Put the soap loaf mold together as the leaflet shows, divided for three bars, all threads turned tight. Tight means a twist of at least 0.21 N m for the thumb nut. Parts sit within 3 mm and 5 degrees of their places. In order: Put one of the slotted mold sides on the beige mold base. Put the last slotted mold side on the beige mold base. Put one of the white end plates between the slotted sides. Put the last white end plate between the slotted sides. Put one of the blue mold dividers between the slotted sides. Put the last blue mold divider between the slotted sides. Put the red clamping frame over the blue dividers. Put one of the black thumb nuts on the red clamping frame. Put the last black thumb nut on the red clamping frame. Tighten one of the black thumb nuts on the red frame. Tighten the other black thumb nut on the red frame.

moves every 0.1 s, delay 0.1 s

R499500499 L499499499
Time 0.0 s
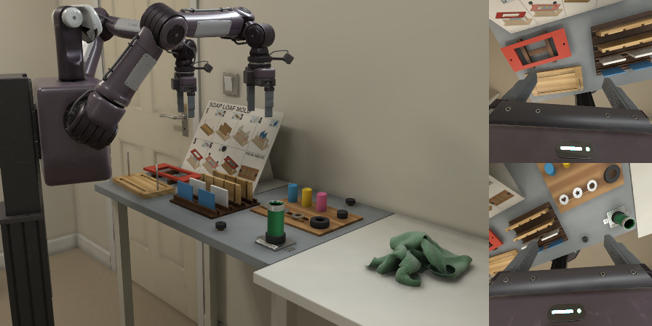C515 R510563635500600500539500408110e449501588 L448576707500600500540500408110e373501724

R499498499 L499497499
R498493499e501495503 L499492499e503493499
R498486499e502487501 L499486499e503486500
R498479499e502482503 L499480499e503481500
R499475498e500480508 L498475499e503478498
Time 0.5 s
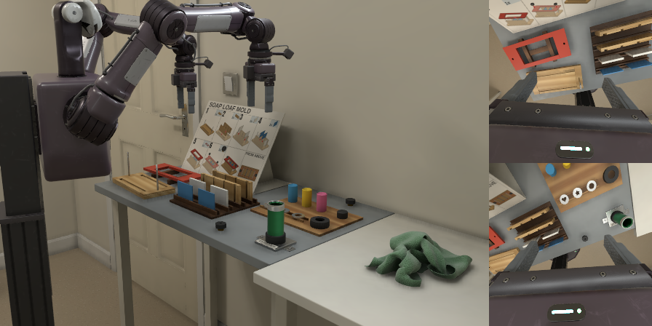C515 R510557635500600500539500408110e448496588 L449570707500600500540500408110e373496723

R499474499e499480509 L499473499e502477497
R498477500e500481505 L499477499e503479498
R499480499e502482503 L499480499e503480500
R499479498e501481504 L499479499e503480499
R499479499e501481504 L499479499e503480499
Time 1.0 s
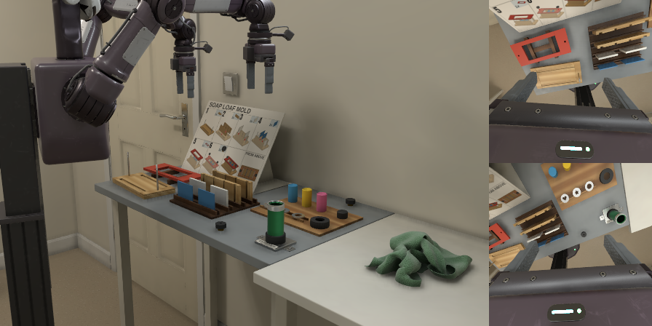C515 R510544635500600500539500408110e448484590 L448557707500600500540500408110e373483723

R499479499e501481504 L499479499e503480499
R499480499e502482503 L499479499e503480499
R498481499e503482502 L499480499e504480500
R498480499e502481502 L499480499e503480500
R499482498e503482501 L499482499e503480500
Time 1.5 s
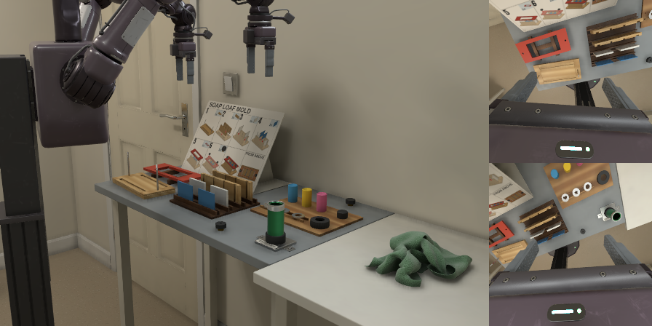C515 R510533635500600500539500408110e448472589 L449546707500600500540500408110e373472723

R499487499e505484498 L499486499e504483502
R498494499
hold
hold
hold
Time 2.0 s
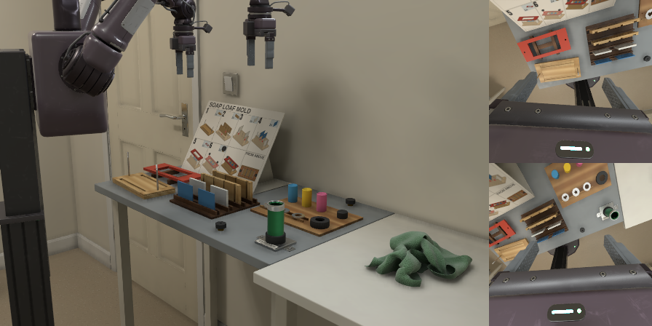C515 R510530635500600500539500408110e449468588 L449543707500600500540500408110e374468724

L498498499
hold
B500496505
B499488514
B499477526
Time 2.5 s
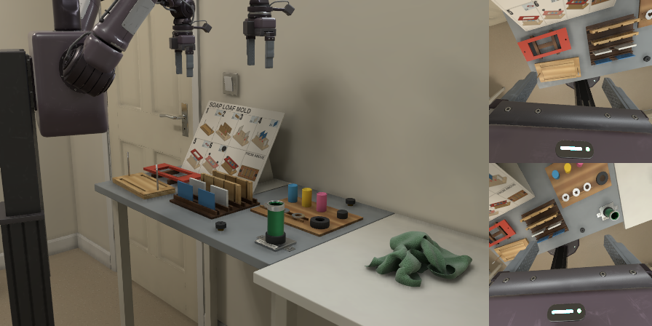C515 R510530636500600500541500409110e450468587 L447543707500600500541500409110e372468722

B499467537
B499459546
B498452554
B499446561
B499442566
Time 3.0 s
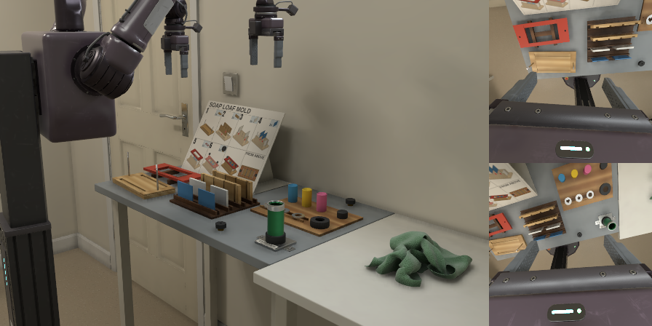C515 R515530640500600500557500418110e465468582 L440542698500600500557500418110e364468700

B499440568
B499440568
B500442566
B500445563
B499450558
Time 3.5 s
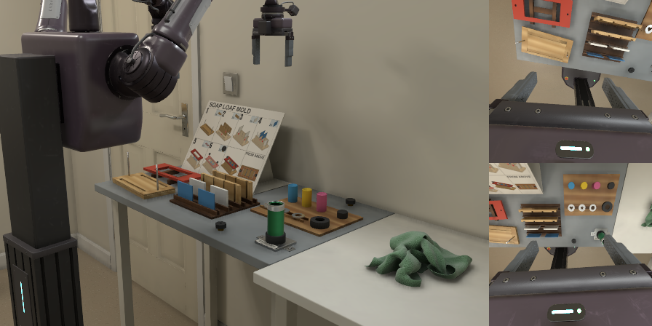C515 R520530648500600500576500435110e486468580 L433542685500600500576500436110e358468667

B499456550
B499464541
B499473531
B499483520
B499493508
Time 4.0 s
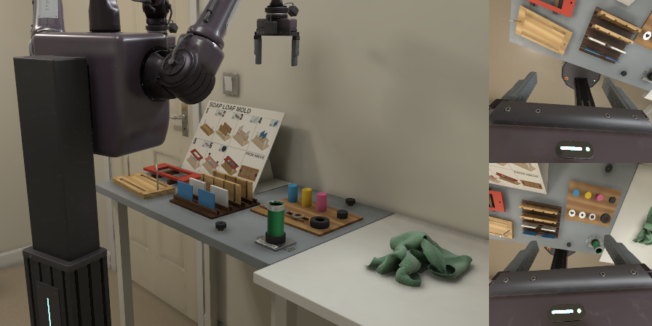C515 R522530653500600500585500447110e498468581 L431542677500600500585500447110e359468649

hold
hold
hold
hold
hold
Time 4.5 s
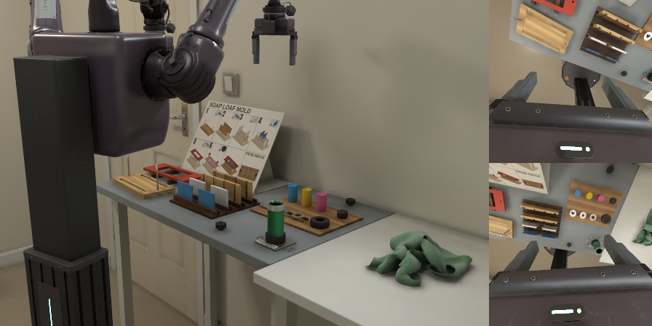C515 R521530654500600500585500447110e498468581 L429543678500600500585500447110e358468649

R507509493500500500460 L508509496500508500460
R512520489500500500460e516503490 L515520496500517500460
R519531486500500500460e524507485 L523531495500526500460e522509516
R524538482501500500460e531512484 L528539495500532500460e528514521
R527543481501500501460e535518485 L531544494500536500460e532517522
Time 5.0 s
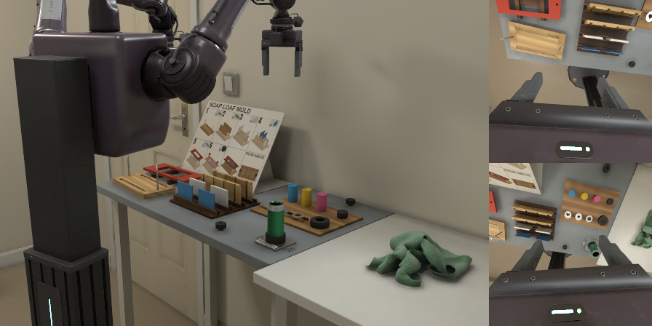C515 R529542648500600500585500447078e509470573 L439556676499600499560500420077e367471655

R527544480500500500464e532521487 L533545493500537499460e535520521
R527544479e528521489 L532545493500537499460
R526542480e526522490 L530544494501538499500
R524540480e526526491 L530544494501538499500e541522510
R522538481e523527492 L531545494500538499500e542528509
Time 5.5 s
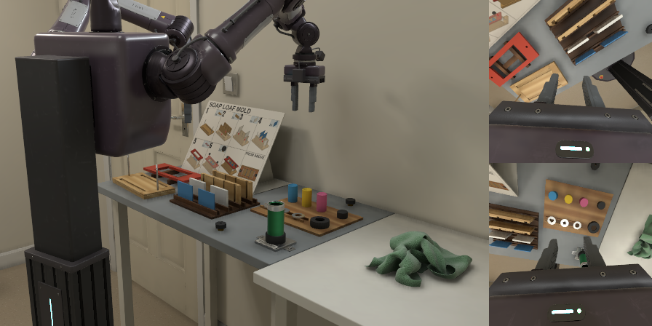C515 R544567638500600500585500447042e525483565 L457581673499600500492500400030e387481663

R518530486 L531545495500537500500e542531507
R511519492e510515499 L530544495500537500500e541532504
R504508496 L527545495500534499500e537535503
R499501498500500500500 L523545496501529499500e532538502
L514538498501519499500e521534503
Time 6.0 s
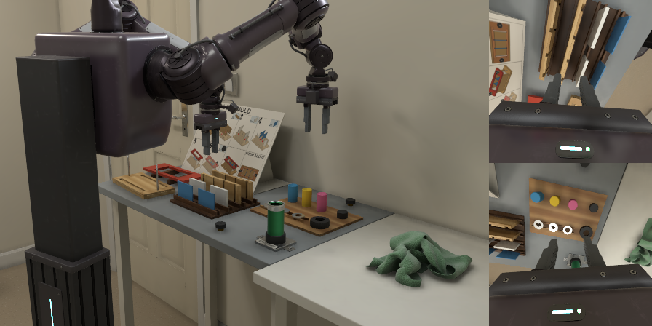C515 R551577634500600500585500447042e531489563 L474607671499600500432499426030e408499665

L506528499500510499500
L501514500
hold
hold
L498499499
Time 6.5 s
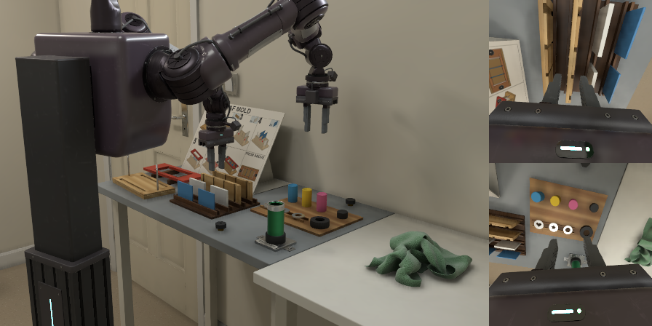C515 R551577634500600500585500447042e530489563 L476615671500600500426500433030e411505666

hold
hold
R497499499 L497499500
L496498500
R497498499
hold
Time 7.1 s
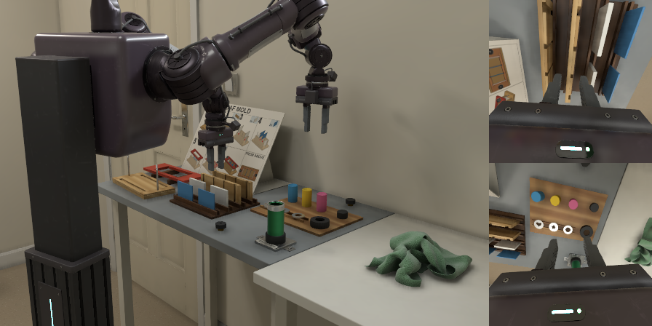C515 R550577634500600500585500447042e530489563 L475614671500600500426500433030e410505666

hold
hold
L499514500e503518504
L498528501500501500500e505527505
L497531501e508527502
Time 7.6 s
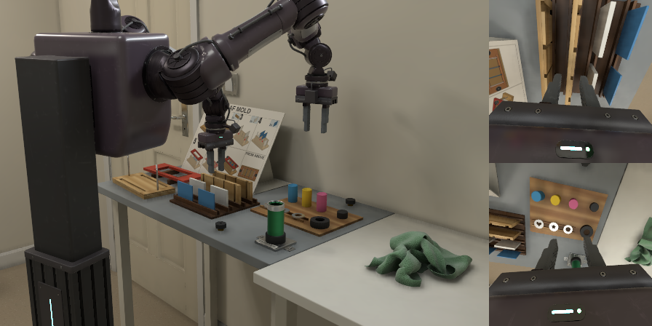C515 R550576634500600500585500447042e530489563 L475621671500600500426499433030e411511668

L498526501e506522501
L498515499e503515501
L499504499
hold
L498499499500500500470
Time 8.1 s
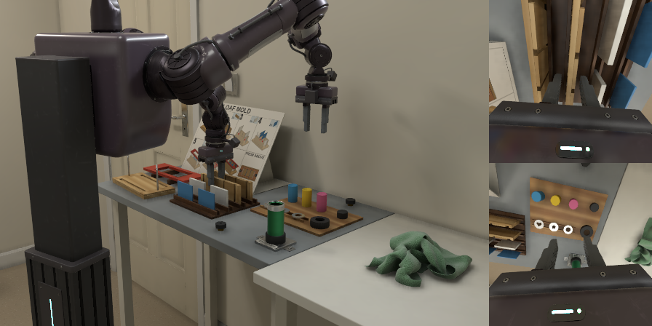C515 R550576634500600500585500447042e530489562 L475628671500600500426500433030e412517668

hold
hold
hold
hold
hold
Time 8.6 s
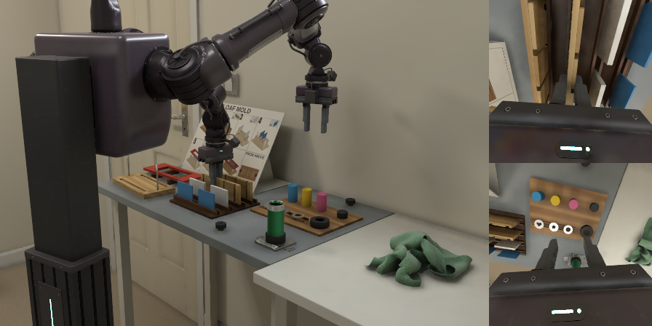C515 R550576634500600500585500447042e530489563 L475628671499600500426499433012e412517668

hold
hold
L499486500
L499470500
L498455500
L496446501
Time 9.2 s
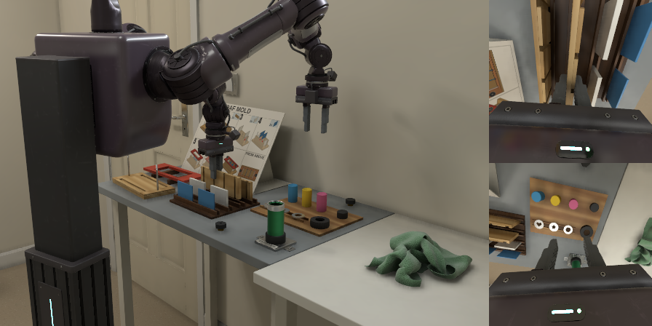C515 R550576634500600500585500447042e530489562 L475617671500600500426500433011e409510669

L486448509499500501500
L474457519498501502500e477474502
L462475529496501503500e474482505
L454491535495502504500e473492508
L451499537496502504500e473504511
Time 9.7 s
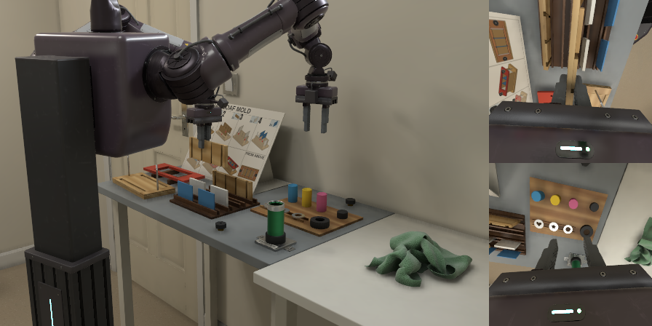C515 R550576634500600500585500447042e530489563 L460598683496600495424493435011e395498671

L451499537496502504500e475507510
L451499536496502504500e480504507
L451499536496502504500e485501504
L451499536496502504500e490501502
L452501536496502503500e496504502
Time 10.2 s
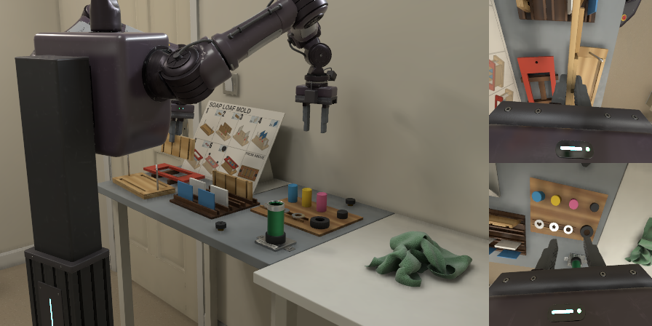C515 R550576634500600500585500447042e531489562 L433599703488598487423482439011e382499674

L455509535496502503500e500512504
L460520531496502503500e505524508
L473536519e508533510
L487547508500501501500e508539509
L496542501
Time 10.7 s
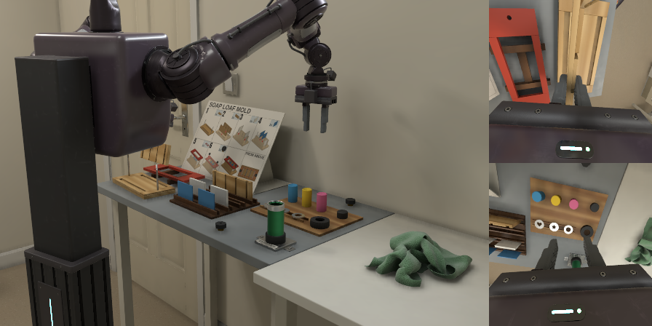C515 R550576634500600500585500447042e531489562 L416614717484597481422476443011e382512678

L499529498500500500500
L500513497
hold
L499499498
hold
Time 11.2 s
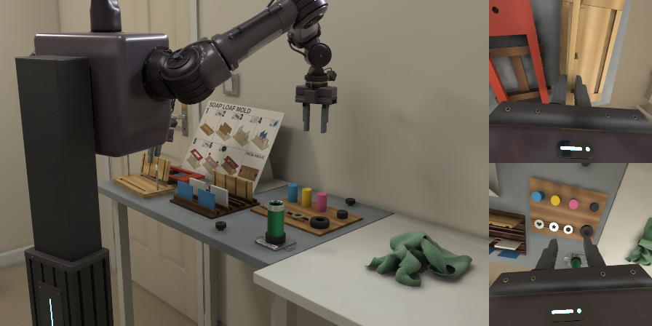C515 R550576634500600500585500447042e531489562 L416622717484597481422476443011e383517679

hold
hold
L500499498
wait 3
L498502497
L497506497500499500500
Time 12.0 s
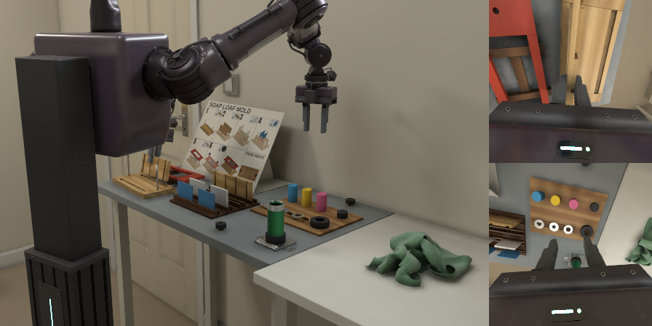C515 R550576634500600500585500447042e530489562 L416622717484597481422476443011e383518679

L498506498
L499504499
L498502500501500500500
L496501502501500501500
L497501501502500502500e506507500
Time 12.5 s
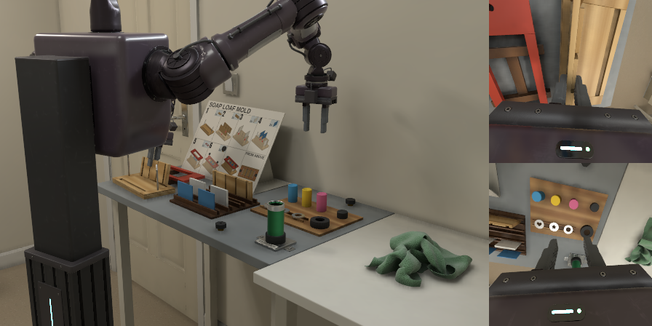C515 R550576634500600500585500447042e530489562 L415625717483597482422476442011e383519679

L499502498504500502500e502508500
L500501499504500501500
L499500499504500497500
L497501498506500492500
L495501497508500489500e456501502
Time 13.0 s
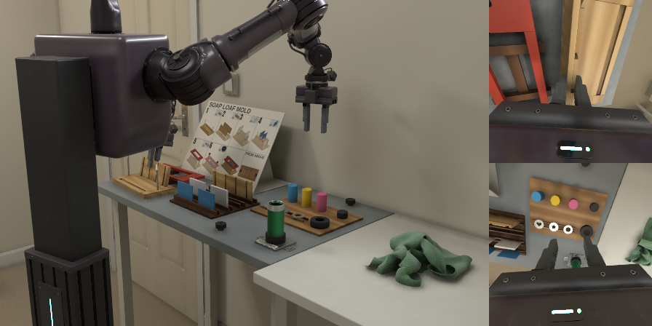C515 R550576634500600500585500447042e530489562 L415626717484598489422480440011e375519680

L495500497508500489500e456508500
L496501497506500491500
L498501498504500495500
L499500498
L500499499500500500500
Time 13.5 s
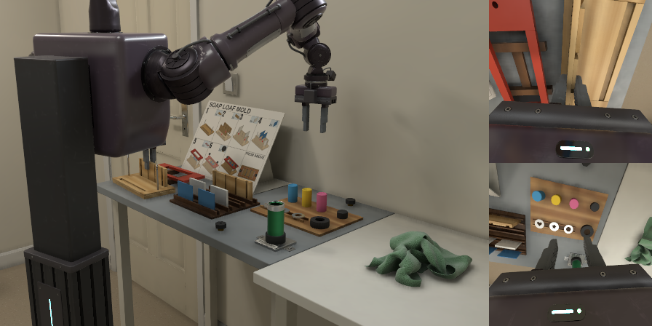C515 R550576634500600500585500447042e530489563 L413627716499600500421500439011e359521679

hold
hold
L499499498500500500510
hold
hold
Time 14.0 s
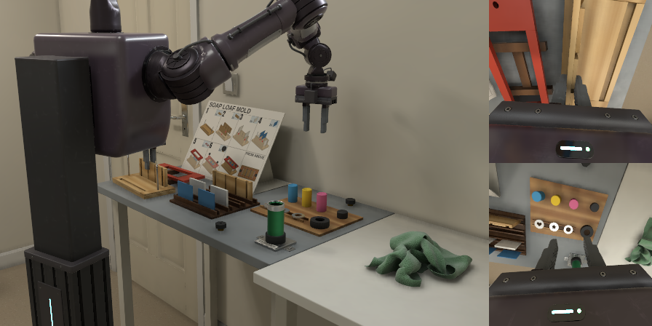C515 R550576634500600500585500447042e530489562 L414627716499600500421499439011e359521679

L500499499
hold
hold
L499498499
L499486499
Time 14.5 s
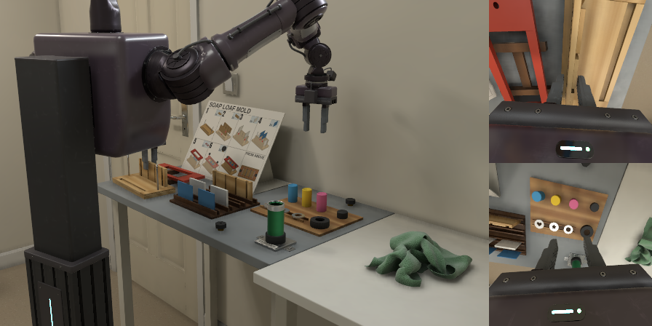C515 R550576634500600500585500447042e530489562 L414627716499600500421499439021e359521679

L501471498501502499509
L509459493500511500500
L518456487500521500500
L529469482500532500500
L536486478500541501500e531486501
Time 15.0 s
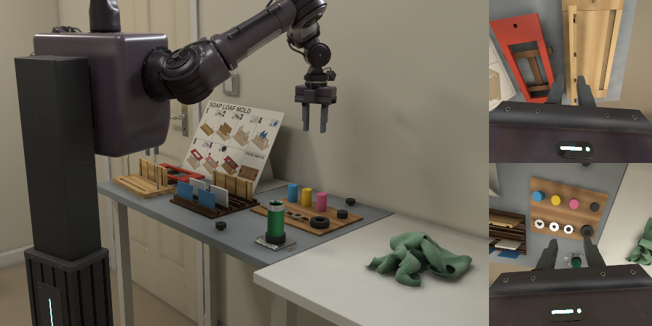C515 R550576634500600500585500447042e530489563 L419609713500600501409500458021e360512678

L539497476500544501500e536488501
L540499476499545500500e536492500
L539500476499545500500e537493498
L538500475500545500500e537494496
L538499476500545499500e538492493
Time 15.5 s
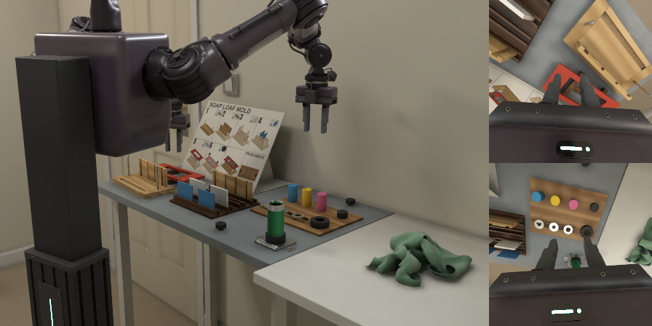C515 R550576634500600500585500447042e531489563 L442608700499600500409499541030e379507677

L538499476499544499500e539494491
L539499476500544500500
L539499477500545500500e539501489
L538499477500545499500e537504488
L537500476500545499500
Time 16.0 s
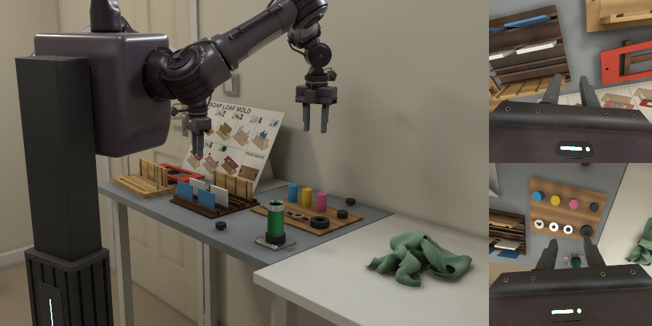C515 R550576634500600500585500447042e530489563 L464607688499600500472500596030e399504672

L537500476500545500500
L538499477500544500500
L538502477500544500500e537509478
L536506478500542499500e534519481
L525515483499532499500e526526487
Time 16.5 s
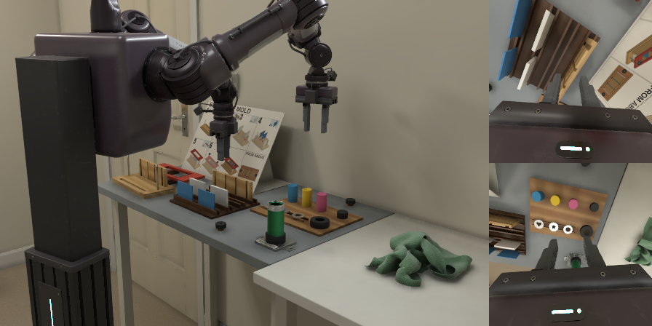C515 R550576634500600500585500447042e530489562 L486608675499600501554500584030e419507660

L515520490500520499500e518528492
L505514496500509500500e510520496
L499504499500503500500
hold
L498499499
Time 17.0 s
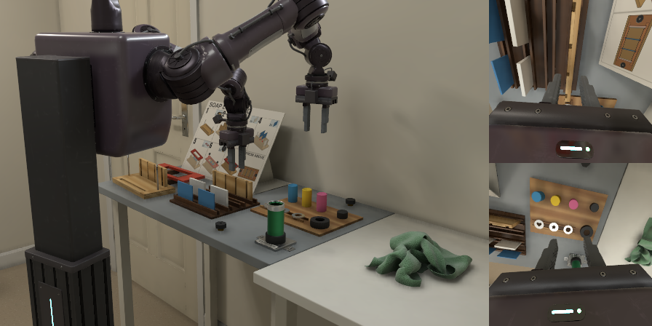C515 R550576634500600500585500447042e530489563 L492615671499600500574500567030e424514659

L499501499
L498513500500499499500
L497525500e502524503
L497528500
L497524500
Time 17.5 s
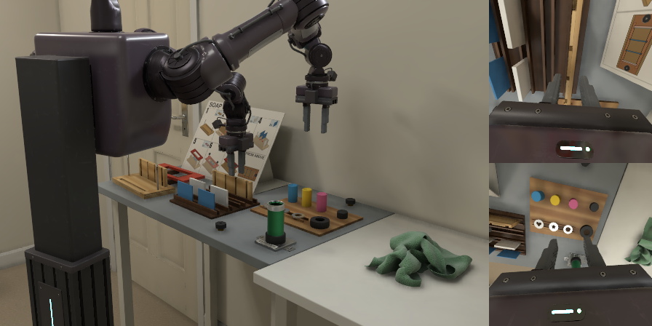C515 R550576634500600500585500447042e531489563 L492622671500600500574500568030e424521660

L498513499
L498504499
hold
L498499499500500500469
hold
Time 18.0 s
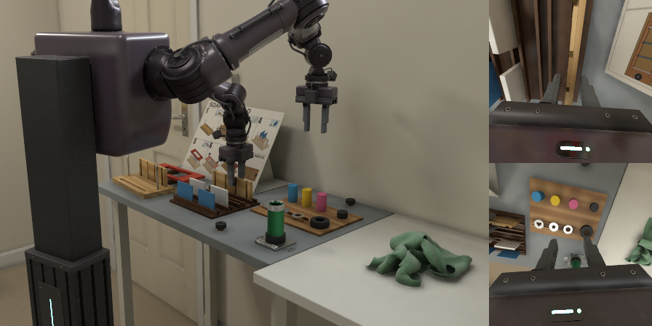C515 R550576634500600500585500447042e531489562 L492628671500600500574500568030e425524659

hold
hold
hold
hold
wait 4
L497498500
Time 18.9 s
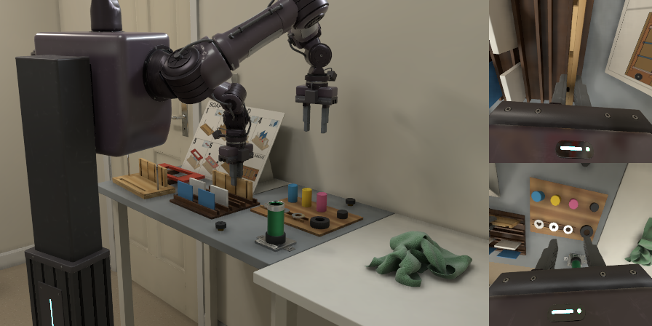C515 R550576634500600500585500447042e531489563 L492628671500600500574500568011e425524659

L497498501
hold
hold
hold
L498485499
L498469499
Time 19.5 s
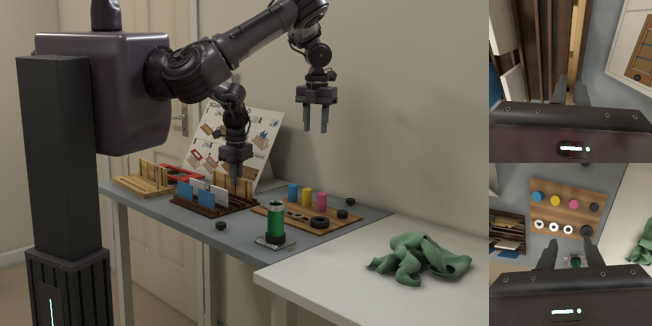C515 R550576634500600500585500447042e531489563 L492627672500600500574500568011e424522660

L497454499
L494446500500497499500
L481449505500485499500
L466460509500472498500
L456478513500462497500
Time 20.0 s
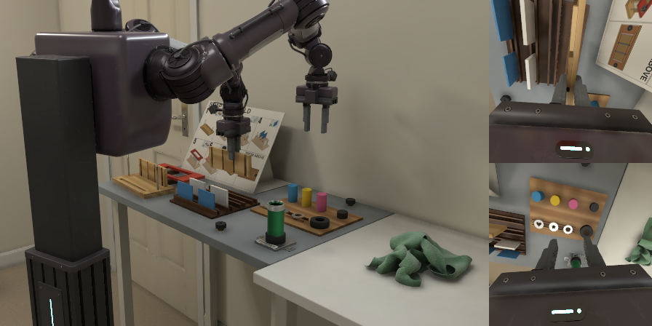C515 R550576634500600500585500447042e531489563 L487602673502600501562498578011e411507666

L450493515499457497500
L449499515499456496500
L451499515499456496500
L451500514498455496500e449500510
L451500514498455495500e449498505
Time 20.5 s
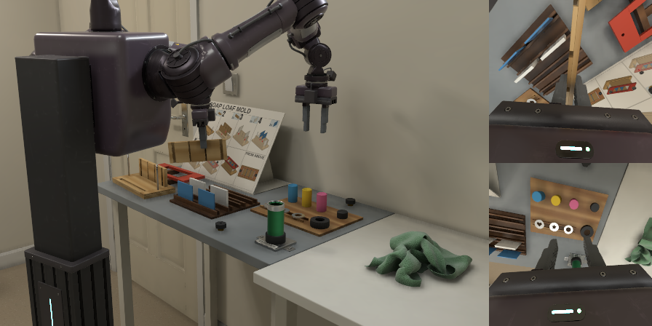C515 R550576634500600500585500447042e531489562 L460599681508600503485498599011e380509678

L450499514497456495500
L450499514496456495500
L450500515495456495500
L450500515495456495500
L451499514495456494500
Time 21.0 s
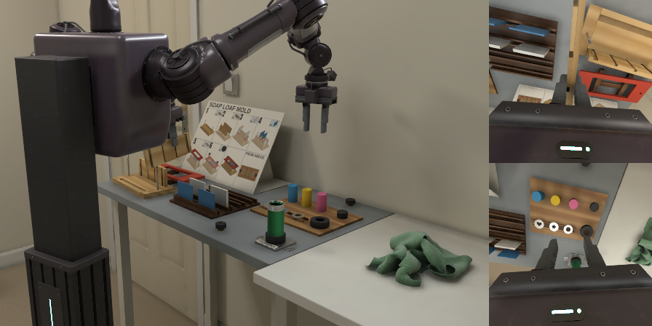C515 R550576634500600500585500447042e530489563 L433599689514599506416509554011e349514676

L451499514495456494500
L451499514494456494500e456511478
L451501514493456493500e458510474
L452508514493458493500
L456518513493461494500
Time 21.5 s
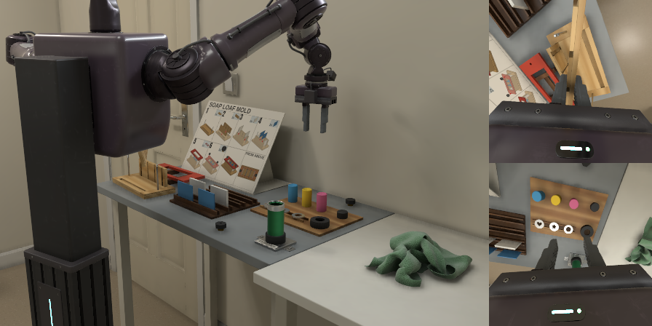C515 R550576634500600500585500447042e530489563 L406600697521597509407523471011e322522661

L470534509495473496500
L485547504497486498500
L495543501499495499500
L500530499
L501514498
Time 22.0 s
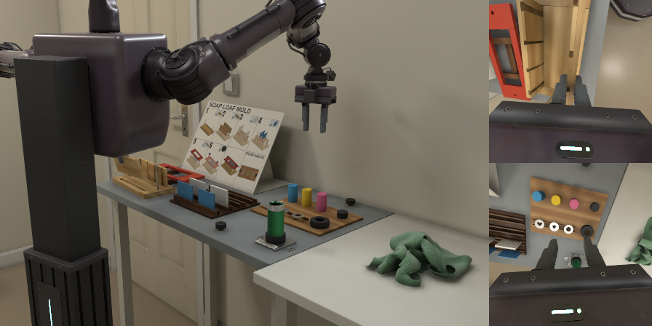C515 R550576634500600500585500447042e530489563 L395620701523597510424524439011e319527658

hold
hold
hold
hold
L501499499
